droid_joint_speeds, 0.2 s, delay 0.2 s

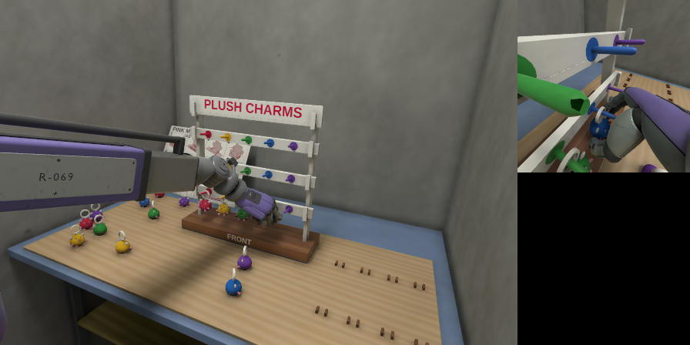R joints 3 76 119 -41 -44 106, 773 -113 108, 51 13 -85, 23 -97 0, 44, tips 15 18 122, 24 77 123, 7 78 123, -8 31 78, -18 32 70. Torso joints 695. Base. Camera 16 -500 515, 84 46 -30, 49 -87 4

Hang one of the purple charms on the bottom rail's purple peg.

[-0.05, -0.04, -0.127, -0.11, 0.01, 0.12, 0.50, 0.000, 0.000, 0.000, 0.000, 0.000, 0.000, 0.000, 0.000, 0.000, 0.000, 0.000, 0.000, 0.000, 0.000, 0.000, 0.000, 0.000, 0.000, 0.00]
